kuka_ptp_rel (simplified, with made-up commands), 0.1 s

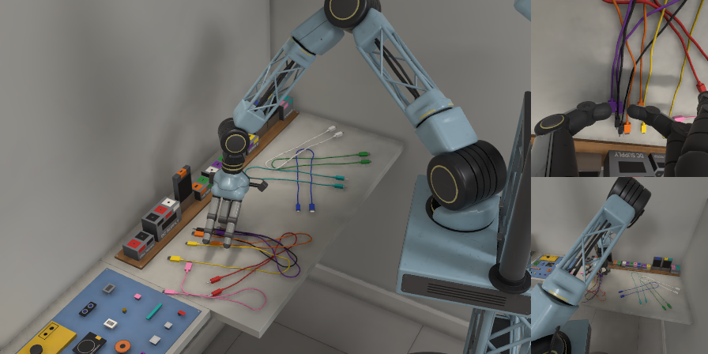R joints 45 57 41 108 -49 34 -66, 682 -103 864, 4 15 -99, -1 99 15, 23, tips 0 -24 158, 30 124 157, 0 22 160, -30 122 159. Torso joints 592. Base. Camera 116 1435 2290, 22 -76 -61, -96 -27 -2

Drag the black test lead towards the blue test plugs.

PTP_REL {A1 -0.12, A2 -0.02, A3 -0.61, A4 0.56, A5 -0.33, A6 -0.82, A7 0.50}
GRIP(21.7)
